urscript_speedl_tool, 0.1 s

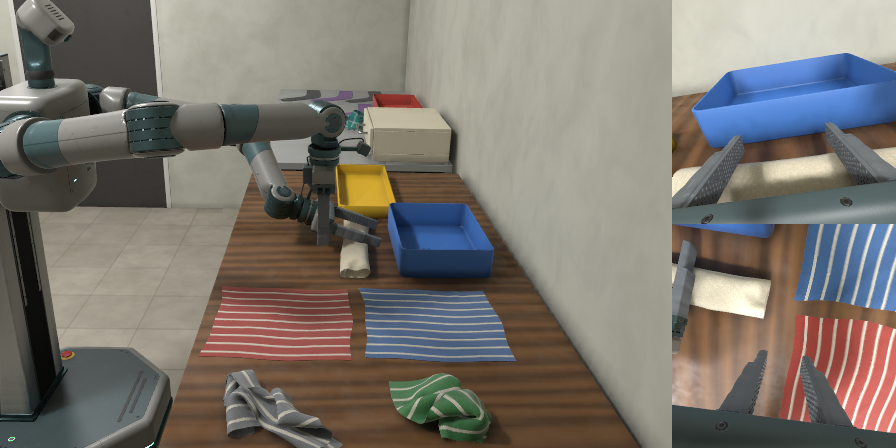R -15 547 1297, 0 100 0, 1 0 -100, 45. L 116 638 1533, 95 31 1, 1 0 -100, 109. Base. Camera 676, 1 37 93, 100 -2 0

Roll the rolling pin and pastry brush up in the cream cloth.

speedl(in_tool([0.000, 0.000, 0.000, 0.00, 0.00, 0.00]), a=5) # right
rq_move(166) # right
speedl(in_tool([-0.004, 0.001, -0.024, 0.00, 0.00, 0.00]), a=5) # left
rq_move(37) # left
set_base([0.000, 0.000, 0.00])
